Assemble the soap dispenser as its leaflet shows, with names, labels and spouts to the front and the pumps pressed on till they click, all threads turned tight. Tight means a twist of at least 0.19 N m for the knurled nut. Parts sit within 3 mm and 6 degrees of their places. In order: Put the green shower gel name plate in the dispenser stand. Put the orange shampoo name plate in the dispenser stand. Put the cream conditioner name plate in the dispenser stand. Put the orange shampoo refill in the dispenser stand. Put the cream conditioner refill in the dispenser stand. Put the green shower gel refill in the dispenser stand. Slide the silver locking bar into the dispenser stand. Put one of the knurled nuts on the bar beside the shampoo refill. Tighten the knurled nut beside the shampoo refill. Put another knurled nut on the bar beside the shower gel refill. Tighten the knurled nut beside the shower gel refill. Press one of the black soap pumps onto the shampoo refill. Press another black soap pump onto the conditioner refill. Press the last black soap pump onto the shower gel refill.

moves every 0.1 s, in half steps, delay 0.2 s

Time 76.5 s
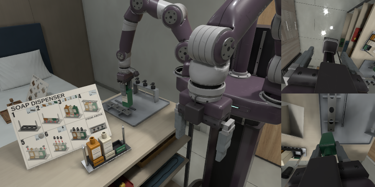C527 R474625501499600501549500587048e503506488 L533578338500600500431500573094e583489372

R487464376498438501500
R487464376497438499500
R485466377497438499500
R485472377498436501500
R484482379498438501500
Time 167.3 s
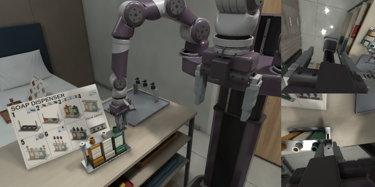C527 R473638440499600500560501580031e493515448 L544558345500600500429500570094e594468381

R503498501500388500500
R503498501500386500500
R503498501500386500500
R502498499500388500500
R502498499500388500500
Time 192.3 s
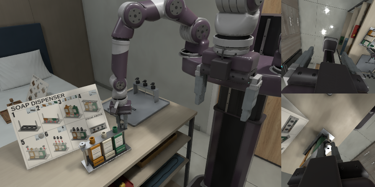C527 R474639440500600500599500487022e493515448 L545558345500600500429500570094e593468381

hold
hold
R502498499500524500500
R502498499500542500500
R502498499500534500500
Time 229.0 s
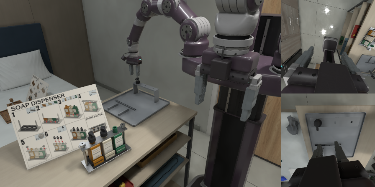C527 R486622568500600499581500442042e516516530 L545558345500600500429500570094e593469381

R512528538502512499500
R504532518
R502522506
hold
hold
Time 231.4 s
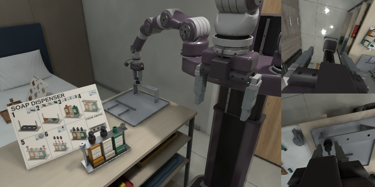C527 R489640584500600500572500431042e518538538 L544558345500600500429500570094e593468381

R502498499
R502498499500500500460
R502498499500500500460
R502498499500500500463
hold
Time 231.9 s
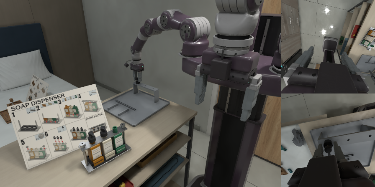C527 R489641584500600500572501431023e518540538 L545558345500600500429500570094e593468381

hold
hold
R501472497
R501446497
R502424499
R504414499
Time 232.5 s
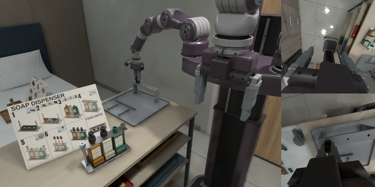C527 R489637584500600501572501431020e518538538 L544558345500600500429500570094e593469381

R503408497
R500412489500496500500
R496432470497492499500
R493452445497486499500
R488470413499476498500
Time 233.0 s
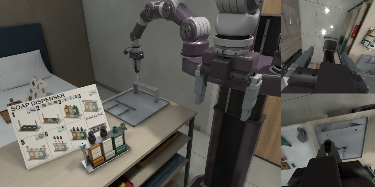C527 R488615581499600501574501433020e519516534 L545558345500600500429500570094e593468381

R483480387500468500500
R482484371498466501500
R481484364497464499500
R481486364497464499500
R482486366497464499500
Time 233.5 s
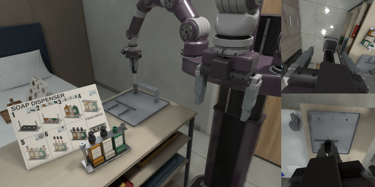C527 R484610553499600502589501455020e515499519 L545558345500600500429500570094e593468381

R482486366497464499500
R482486366498462501500
R481486364496462501500
R481486364496464499500
R482486366497464499500
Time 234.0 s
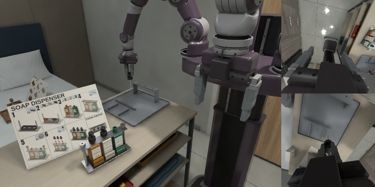C527 R478607518499600502599501487020e511490499 L544558345500600500429500570094e593468381

R482486366498464501500
R482486366496464501500
R482486366496464499500
R482486366497462499500
R483486368498462501500
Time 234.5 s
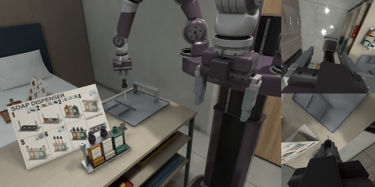C527 R474604486500600501599500516020e508487482 L544558345500600500428500570094e593468381

R482486366496464501500
R481486369496464501500
R483486374497466499500
R484488385497468499500
R488500407498474501500
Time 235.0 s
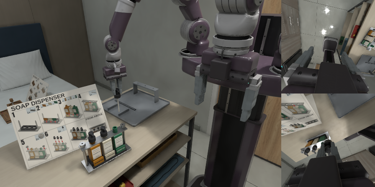C527 R468601452500600501588500547020e507486462 L544558345500600500429500570094e593468381

R493512432498482501500
R497524461498490501500
R500530483
R502520495498498501500
R502506499
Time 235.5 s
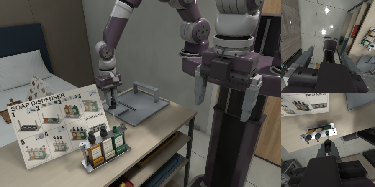C527 R466605433500600501579500562020e505492449 L544558344500600500429500570094e594468381

R503498501
hold
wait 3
R503498501
hold
hold
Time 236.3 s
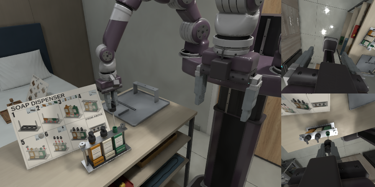C527 R466606433500600500579500562020e504493449 L544558345500600500429500570094e593468381

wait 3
R503512501
R503528501
R503542501
R501550502
R503560501
R503566501
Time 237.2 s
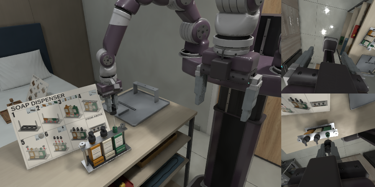C527 R466613433500600500579500562020e501499448 L544558345500600500429500570094e593468381

R504556501
R503540501
R503526501
R504520501
R502516499
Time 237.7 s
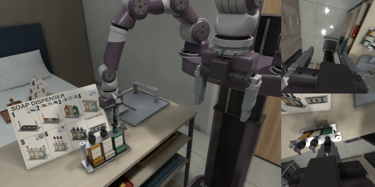C527 R465627433500600500579500562020e497510446 L544558345500600500429500570094e594468381

R503514501
R503506501
hold
hold
R503504501
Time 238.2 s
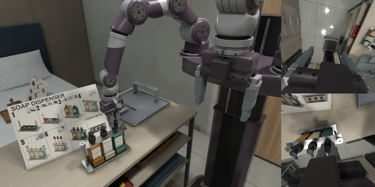C527 R465631433500600500579500562020e496512446 L544558345500600500429500570094e594468381

R503510501
R502512499
R504512501
R504516501
R504520501
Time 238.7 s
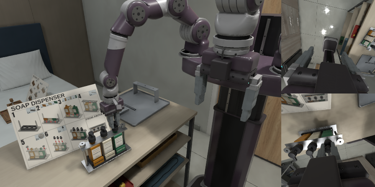C527 R465633433500600500579500562020e495514446 L545558345500600500429500570094e594468381

R504520501
hold
hold
R504512501
R504504501
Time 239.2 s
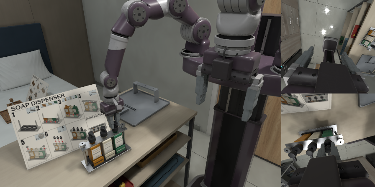C527 R465633433499600500579501562020e495515446 L545558345500600500429500570094e593469381

R504498501
R504492501
hold
hold
R504494501
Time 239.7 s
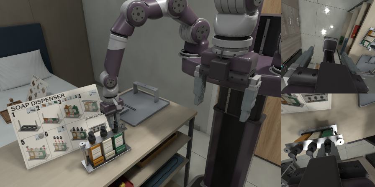C527 R465633433499600500579501562020e496514446 L544558344500600500429500570094e594468381

R504496501500500500514
R504498501
hold
hold
hold
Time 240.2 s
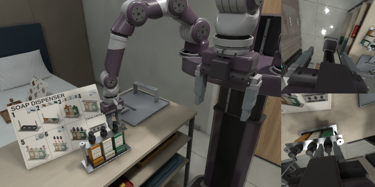C527 R465633433499600500579501562034e496514446 L545558345500600500429500570094e594468381

hold
R503476501
R503454501500502500526
R505442507
R506442517500506500500
R512454538500514500500
R518470562500522500500
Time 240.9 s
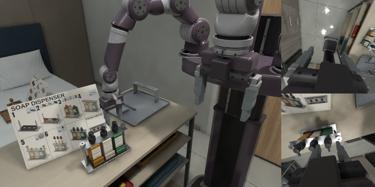C527 R466625434499600500579501561060e498507447 L544558345500600500429500570094e594468381

R523482587499532498500
R527486605499540498500
R529488613502542499500e512482570 Le497500499
R528490609502540499500
R527490594502534499500
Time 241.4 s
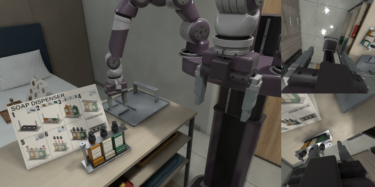C527 R470618452499600499591501541060e500498460 L544558345500600500429500570094e593468381

R523492577502528499500
R515494554502520499500
R510496535502514499500
R506496517
hold
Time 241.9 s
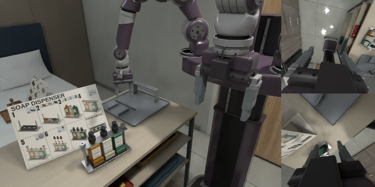C527 R475616474499600499599501514060e503495474 L544558345500600500429500570094e593468381

hold
R504498501
hold
hold
hold
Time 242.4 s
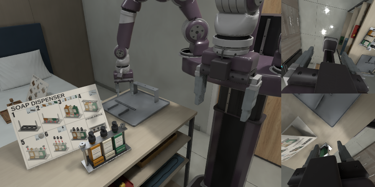C527 R476615477500600500599500511060e504494476 L544558345500600500429500570094e593468381

hold
hold
hold
hold
hold
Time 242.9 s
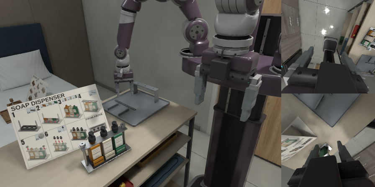C527 R476615477500600500599500511060e504494476 L544558345500600500429500570094e593468381

hold
hold
hold
hold
hold
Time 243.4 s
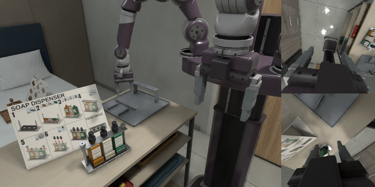C527 R476615477500600500599500511060e504494476 L544558345500600500429500570094e593468381

done
